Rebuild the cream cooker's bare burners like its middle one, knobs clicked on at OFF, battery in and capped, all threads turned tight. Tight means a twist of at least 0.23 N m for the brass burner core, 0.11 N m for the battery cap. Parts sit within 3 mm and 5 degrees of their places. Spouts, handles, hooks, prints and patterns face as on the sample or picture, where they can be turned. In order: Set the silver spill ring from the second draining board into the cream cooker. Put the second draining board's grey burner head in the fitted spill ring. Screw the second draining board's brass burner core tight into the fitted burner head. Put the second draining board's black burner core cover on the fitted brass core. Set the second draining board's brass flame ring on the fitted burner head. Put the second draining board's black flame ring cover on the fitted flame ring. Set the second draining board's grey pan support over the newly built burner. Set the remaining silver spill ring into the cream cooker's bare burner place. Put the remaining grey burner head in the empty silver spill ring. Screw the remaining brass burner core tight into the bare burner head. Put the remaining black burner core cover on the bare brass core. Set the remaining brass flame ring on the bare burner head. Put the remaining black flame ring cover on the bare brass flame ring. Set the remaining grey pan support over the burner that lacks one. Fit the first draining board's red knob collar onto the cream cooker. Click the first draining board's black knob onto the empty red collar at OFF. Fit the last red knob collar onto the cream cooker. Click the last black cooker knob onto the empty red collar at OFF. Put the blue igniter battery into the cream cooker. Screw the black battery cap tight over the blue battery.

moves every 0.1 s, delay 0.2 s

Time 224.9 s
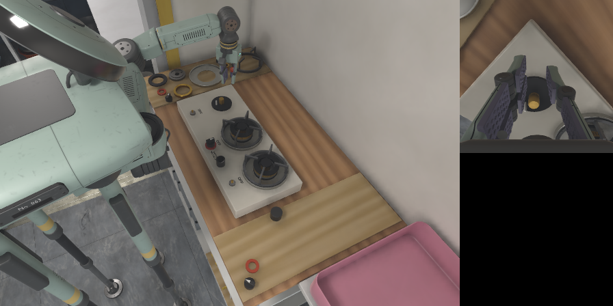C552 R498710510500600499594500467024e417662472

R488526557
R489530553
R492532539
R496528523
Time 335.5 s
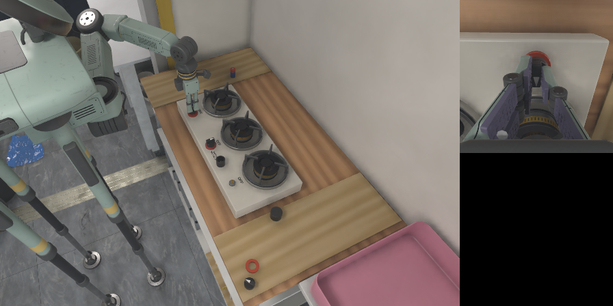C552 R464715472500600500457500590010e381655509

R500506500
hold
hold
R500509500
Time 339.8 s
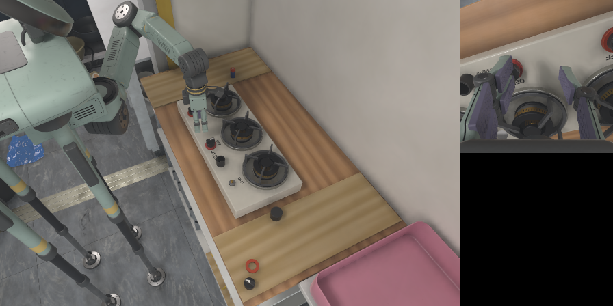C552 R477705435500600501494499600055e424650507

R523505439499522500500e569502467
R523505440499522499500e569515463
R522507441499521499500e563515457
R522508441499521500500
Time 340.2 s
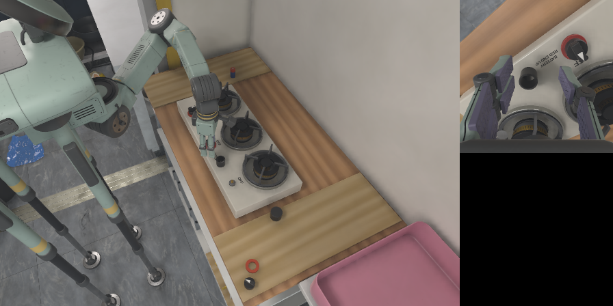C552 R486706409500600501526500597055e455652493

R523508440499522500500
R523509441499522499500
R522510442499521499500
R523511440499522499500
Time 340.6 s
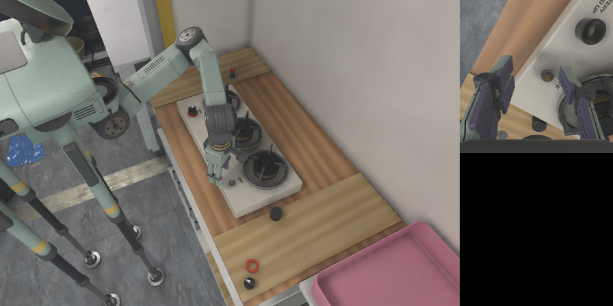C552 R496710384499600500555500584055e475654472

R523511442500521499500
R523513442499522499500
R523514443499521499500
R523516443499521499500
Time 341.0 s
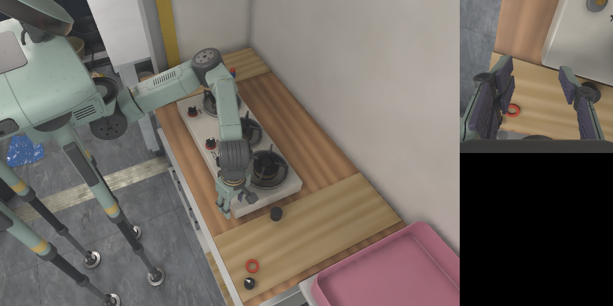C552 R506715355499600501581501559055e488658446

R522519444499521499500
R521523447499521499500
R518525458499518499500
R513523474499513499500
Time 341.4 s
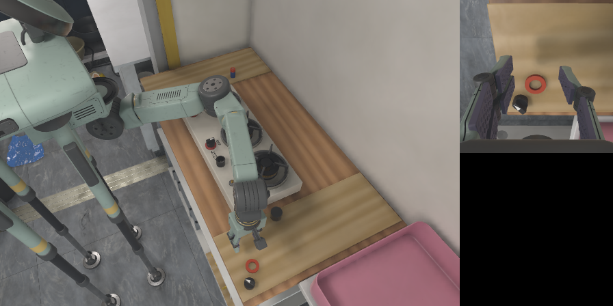C552 R514723332499600501595501532055e492665421

R508515488
hold
hold
R501500501500500499500
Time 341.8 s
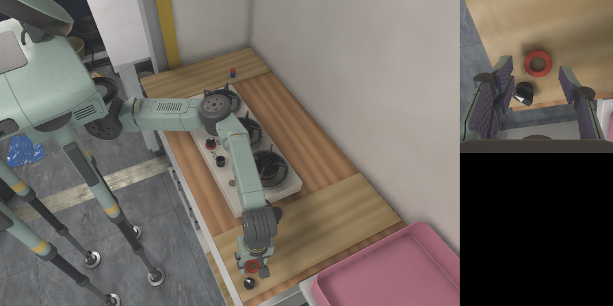C552 R517728327499600500597501524055e491669413

R501502500
R500509500
R501516501
R501516501
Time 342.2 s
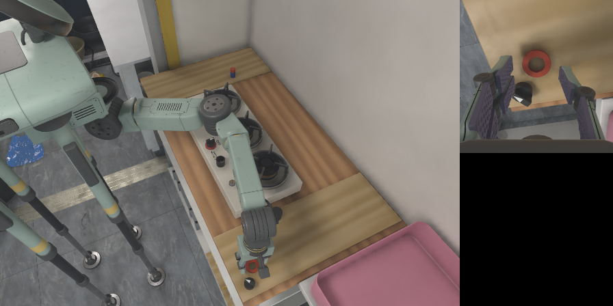C552 R517731327500600500597500523055e492670413

R500513501
R500506500
hold
R500500500
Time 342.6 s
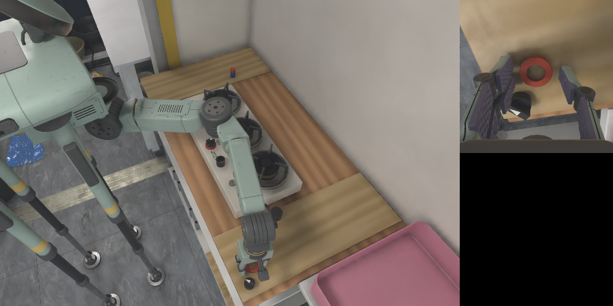C552 R517735327500600500597500524055e492672414

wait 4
R500501500
hold
hold
hold
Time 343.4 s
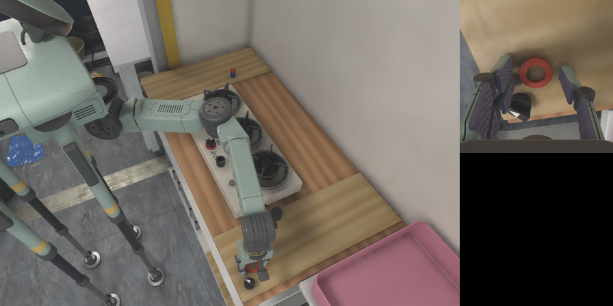C552 R517735327500600500597500524055e492672414

R500500500500500500460
R500500500500500500460
R500500500500500500460
R500500500500500500460
R500500500500500500460
R500500500500500500490
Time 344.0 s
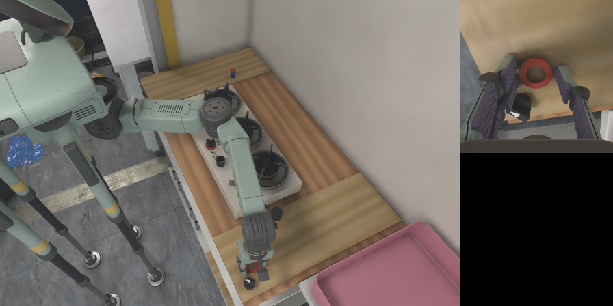C552 R517735327500600500597500524039e492672414

R500500500500500500490
R500500500500500500490
hold
hold
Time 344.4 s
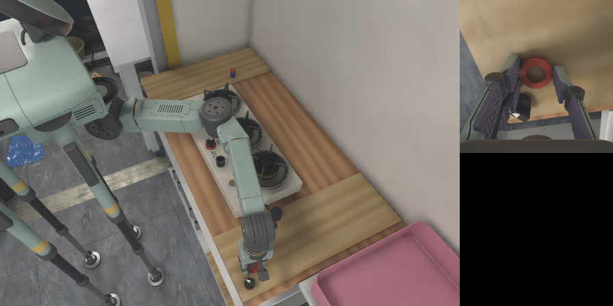C552 R517735327500600500597500524039e492672414

hold
hold
R500488503
R498476508
R495468523500503500500
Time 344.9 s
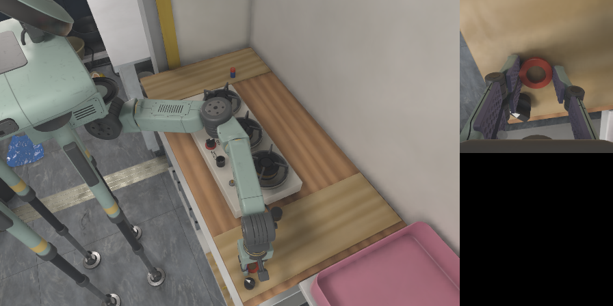C552 R517734328500600500597500523038e492671414

R492467539500507500500
R489469550500511501500
R488474554500513501500
R487480556501514501500
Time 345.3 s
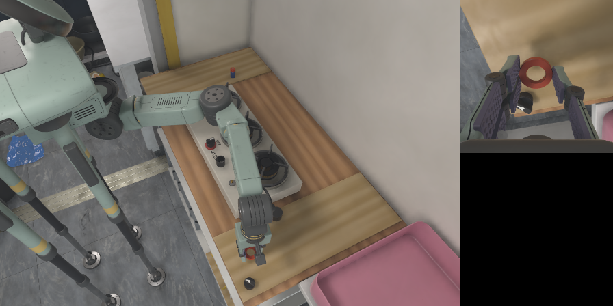C552 R514720342501600500599499514038e491664430

R487484558501514501500
R487487558501514501500
R487490558501514501500
R486496559501514501500
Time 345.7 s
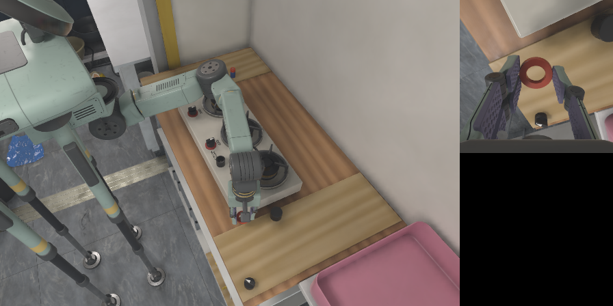C552 R508713366501600500600499494038e486661453

R487502556500514501500
R491512542500511501500
R494518525501508501500
R497514511
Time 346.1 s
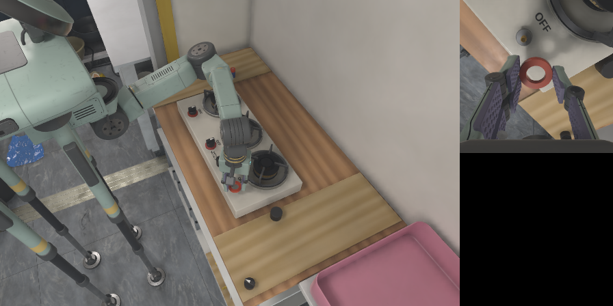C552 R504713386501600499597499477038e477663474

R500505503500502500500
hold
R500500500500500500500
hold
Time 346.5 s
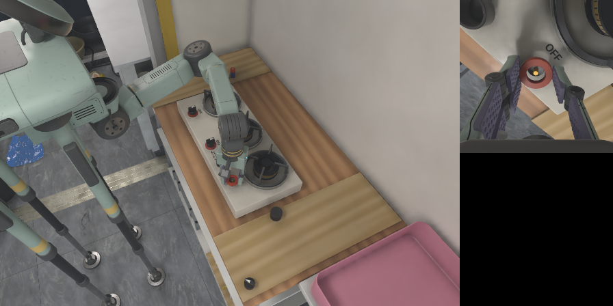C552 R503717391500600500596500471038e476666477

R500502500
R500505500
R500506500
R500505500
R500505500
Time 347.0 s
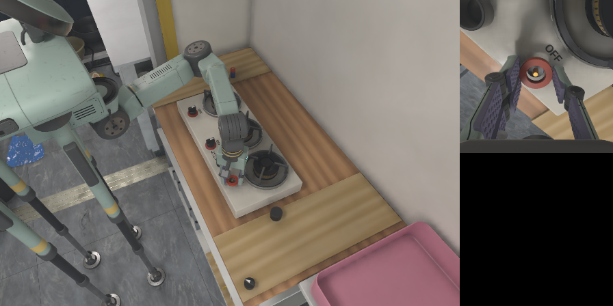C552 R503719391500600500596500472038e476666477

R500505500
R500505500
R500505500
hold
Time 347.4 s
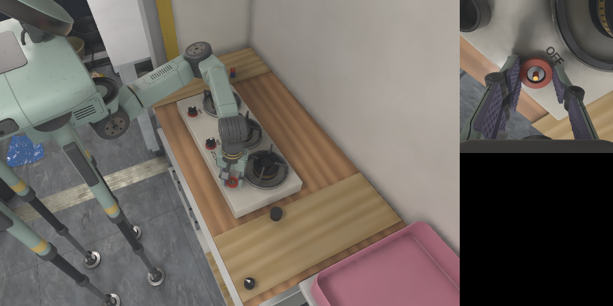C552 R503721391500600500596500472038e476667477

hold
R500499500
hold
hold
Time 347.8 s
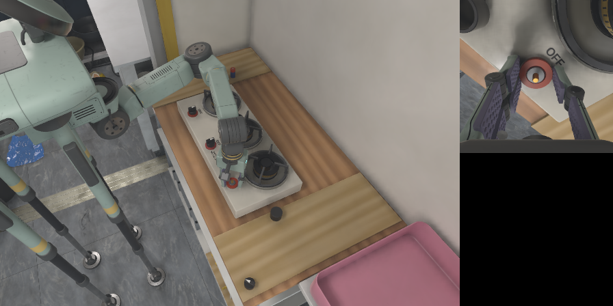C552 R502721391500600500596500472038e476667477

hold
hold
hold
R500500500500500500523
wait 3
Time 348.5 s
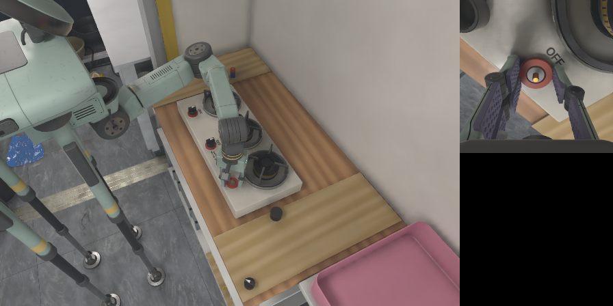C552 R502721391500600500596500472042e476667477

hold
hold
hold
hold
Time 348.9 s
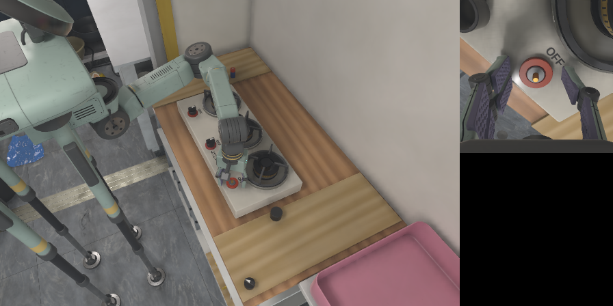C552 R502721391500600500596500472062e476667477

R500488499500500500464
R501476494500499500500
R504471477500492500500
R507474460500484500500
R508483448500477500500
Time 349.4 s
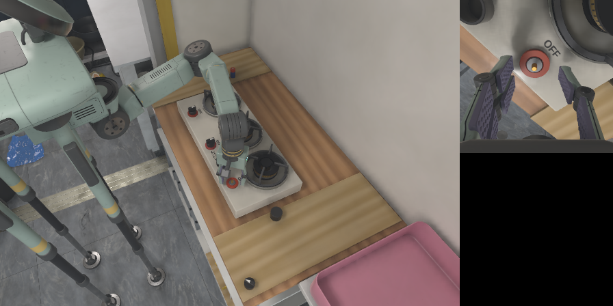C552 R504712384500600500598500479042e478663473

R508493444500471500500
R509501443500469499500
R509505443500469499500
R509509443500468499500
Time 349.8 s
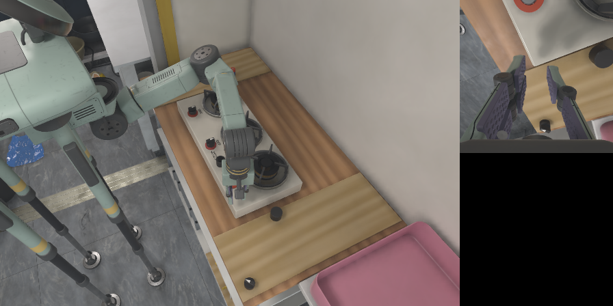C552 R507709361500600501598500521026e486655451

R509511443499468499500
R509514444499468499500
R509516445499469499500
R509519446499469499500
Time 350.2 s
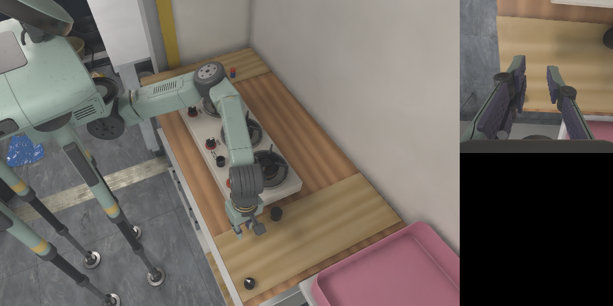C552 R511713339500600501581500559026e489655426

R509522447499469499500
R507522459500475499500
R505520472500482499500
R503513486499490499500
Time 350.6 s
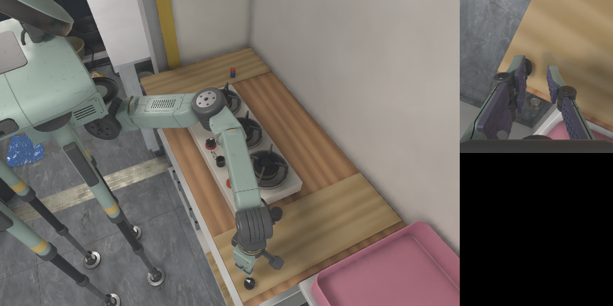C552 R514722317500600501547499588026e488660404

hold
hold
R500501500500500500500
R500501500
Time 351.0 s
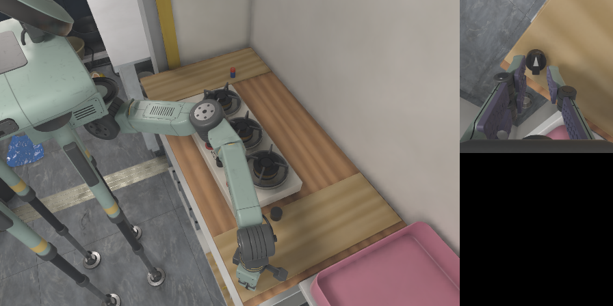C552 R514724315500600500542500591026e487662401

hold
hold
hold
R500509500500502500500
R500518500500504500500
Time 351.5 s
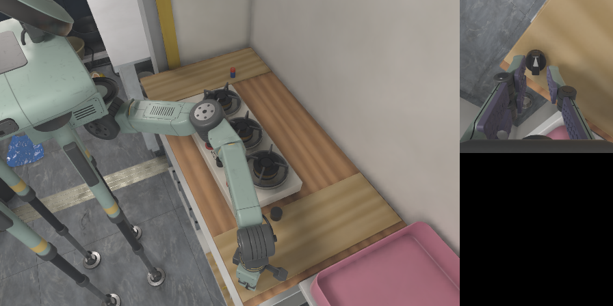C552 R514724315500600500542500591026e487662401

R500519500
R500514500
R500507500
R500503500
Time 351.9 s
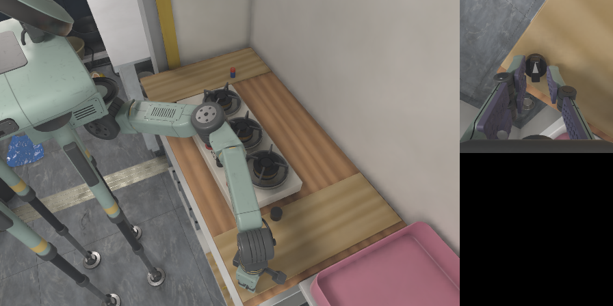C552 R514731314500600500545500589025e488665401

hold
hold
R500500500500500500475
hold
hold
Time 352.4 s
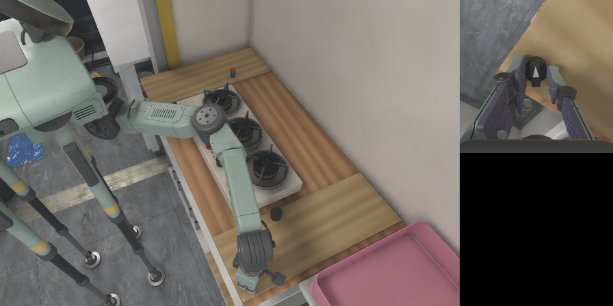C552 R514732314500600500545500589025e488666401

hold
hold
hold
hold
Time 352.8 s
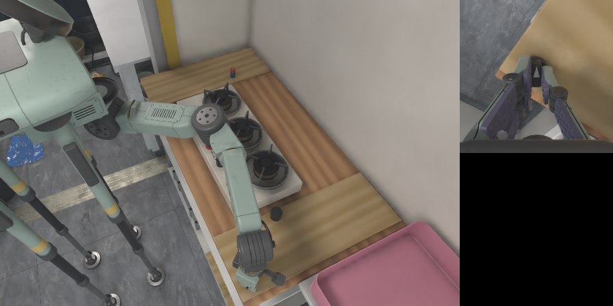C552 R514732314500600500545500589011e488666401

hold
hold
hold
R500491504
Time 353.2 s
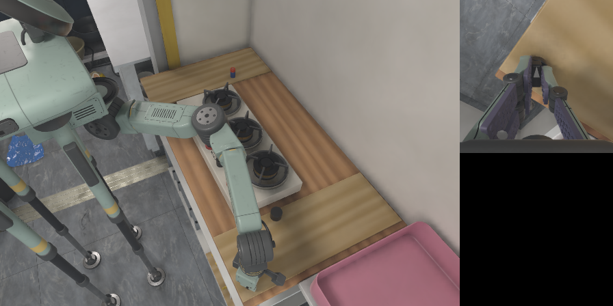C552 R514732314500600500545500589010e488666401

R499482510500502500500
R496478524500510500500
R494478536500521501500
R494479544500532501500
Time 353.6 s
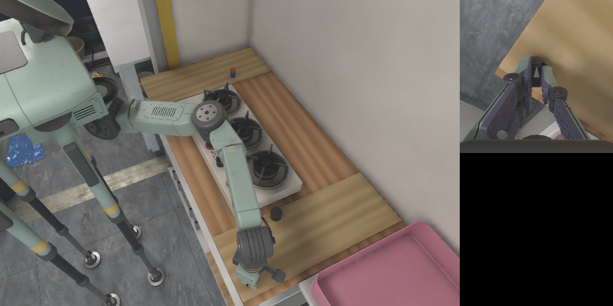C552 R514726319501600500550499586010e489662406

R493481546500539501500
R492483547500543500500
R492485548501543501500
R493486548501543501500
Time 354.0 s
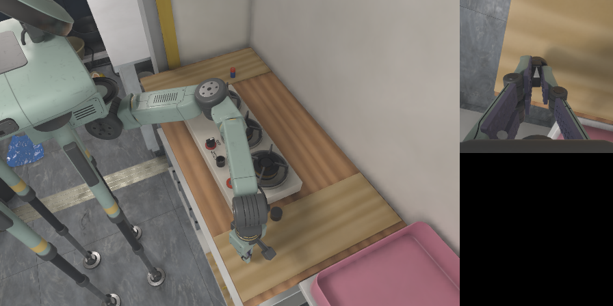C552 R511718338501600499587500549010e490657427

R493487547501543501500
R492488547501543500500
R492489548501543501500e491508544
R493490549501544501500
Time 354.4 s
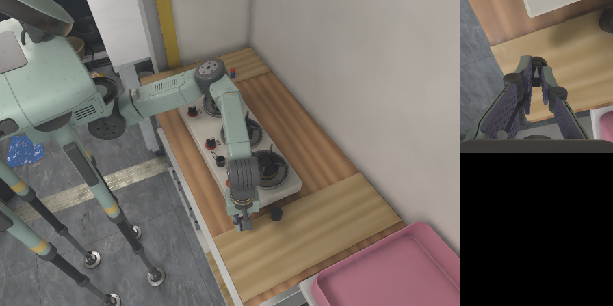C552 R508713356501600500600499497010e487657446

R493492549501543501500
R492495548500542501500
R492498547500542501500e481507541
R494505537501535500500e481499533
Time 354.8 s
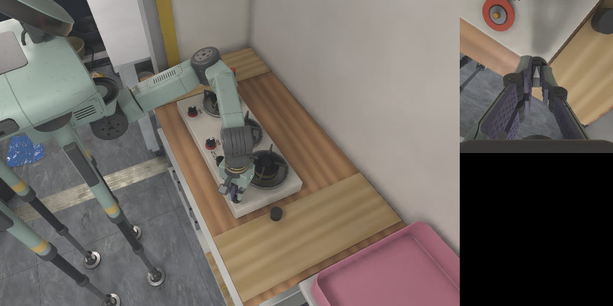C552 R505709376501600500579499439010e481662466

R496510524501524500500e487501521
R498508513501513501500
R500503505500505501500
hold
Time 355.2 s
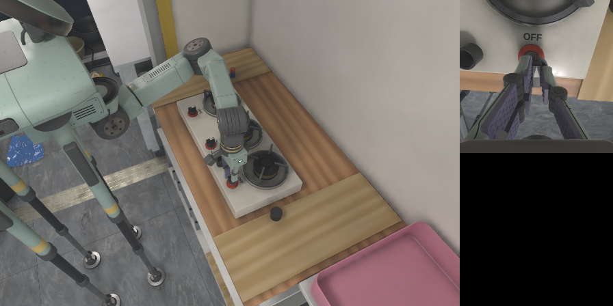C552 R502711390500600500545500410010e476663476

hold
hold
R500502500
R500504500
R500506500
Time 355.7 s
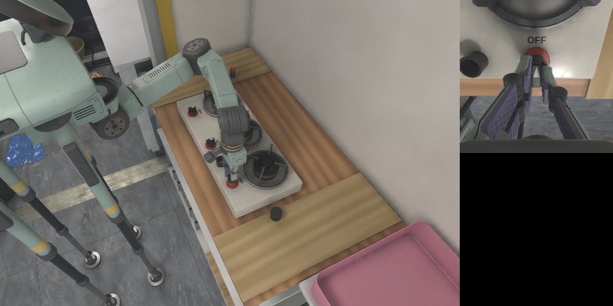C552 R502711391500600500543500410010e476663476

R500506500
R500505500
R500505500
R500506500
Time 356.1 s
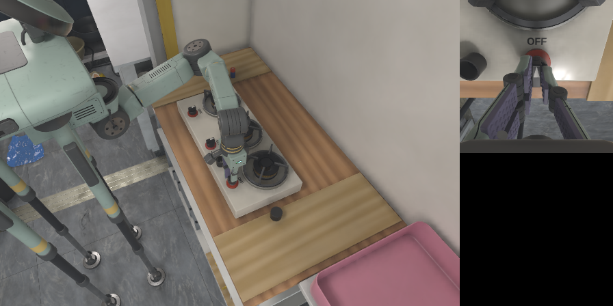C552 R502714391500600500543500410010e476664476

R500506500
hold
R500500500
hold
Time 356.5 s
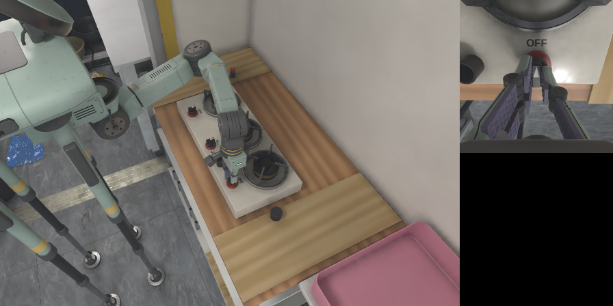C552 R502715391500600500543500410010e476665477

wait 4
R500502500
R500506500
R500509500
R500512500
R500514500
R500516500
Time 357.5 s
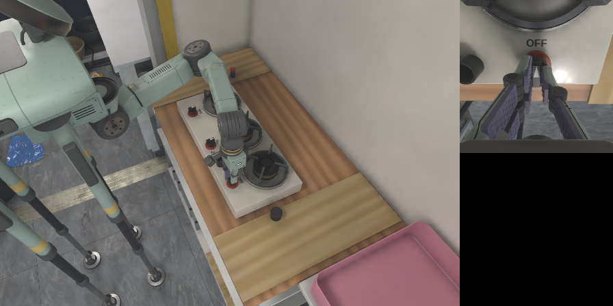C552 R502716391500600500543500410010e476665477

hold
hold
R500507501
R500499500
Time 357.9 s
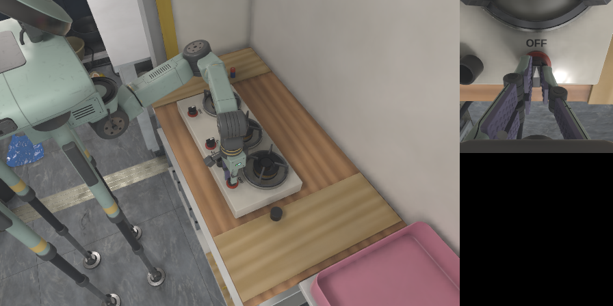C552 R502716391501600500543500410010e476665477

R500497500
hold
R500496500
hold
R500500500500500500500
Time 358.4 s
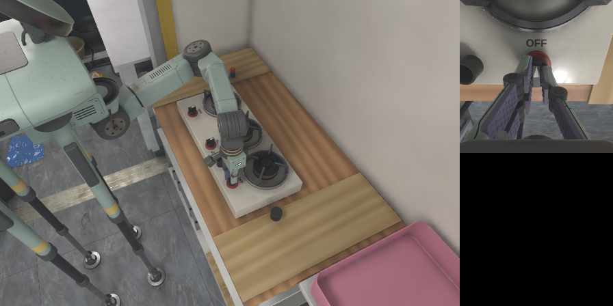C552 R502716391500600500543500410010e476665477

hold
hold
hold
R500500500500500500513
hold
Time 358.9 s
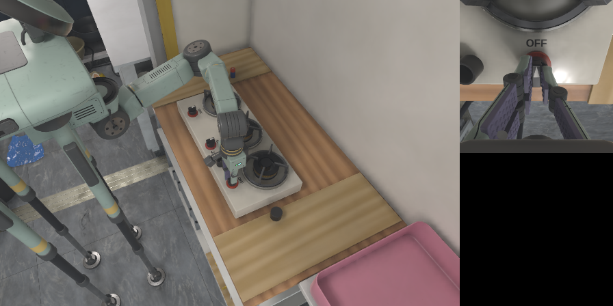C552 R502716391500600500543500410010e476665477

hold
hold
hold
hold
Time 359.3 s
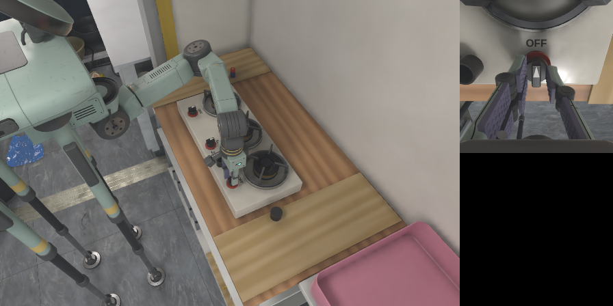C552 R502716391500600500543500410023e476665477

hold
hold
R500499500
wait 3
R500486502500500500515
R500473507500499500500
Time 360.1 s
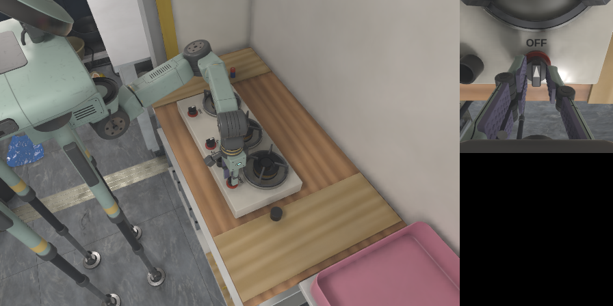C552 R502715391500600500543500410023e476665477

R500467524500495500500
R500470543500491500500
R501476555500486501500
R500483558501483501500e457482535
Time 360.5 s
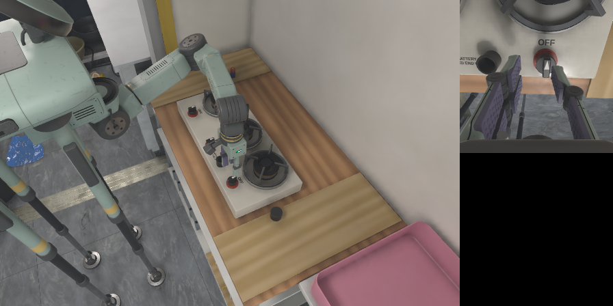C552 R502702403501600499551499414038e469660483

R500488560501482500500e452480533
R500491560500482500500
R501493562500481500500
R501495561500481501500
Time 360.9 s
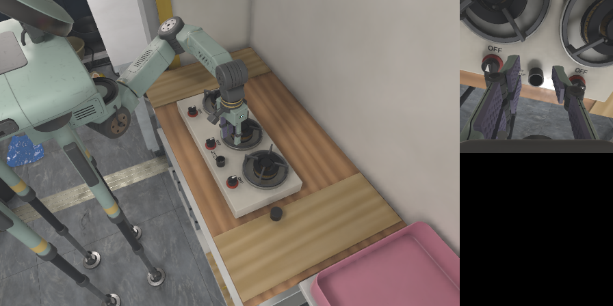C552 R502697426501600500570499428038e450655498

R500496561501481501500
R500498562501481500500
R501499562501482500500
R501501562501482500500e466494509
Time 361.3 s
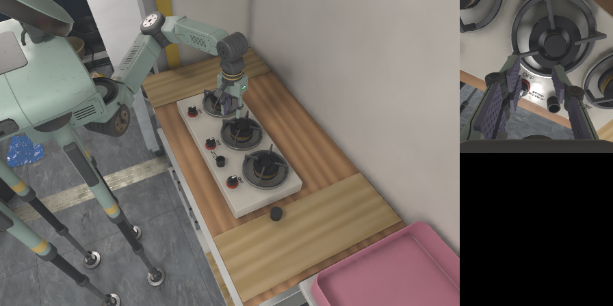C552 R503695452500600499587500451038e434657507

R500502560501482500500e467485504
R500502561501481500500
R501503561501481500500
R501505561501482500500
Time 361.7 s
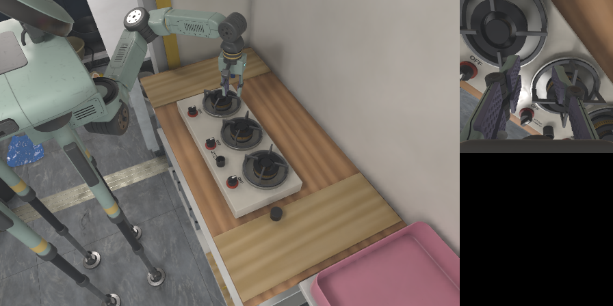C552 R503696482500600500598500479038e420654510

R500507562501481500500
R501508560500482499500
R501510561500481499500
R501512558501482500500
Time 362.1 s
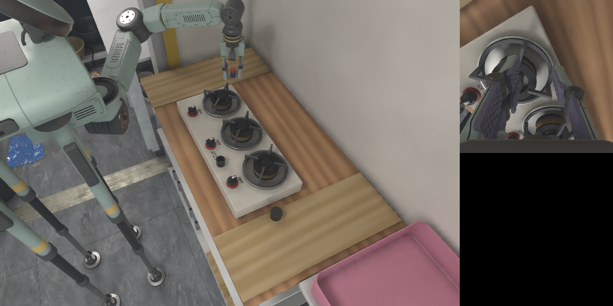C552 R503699509500600499600500507038e415656511

R501515557501482500500
R501518558501482500500
R502525555501482500500
R502531550501482500500
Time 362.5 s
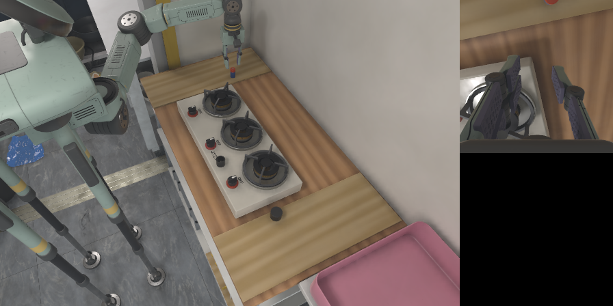C552 R503704530500600499595500530038e416660512

R502532535501485500500
R502529519502490500500
R502518507502495499500
hold
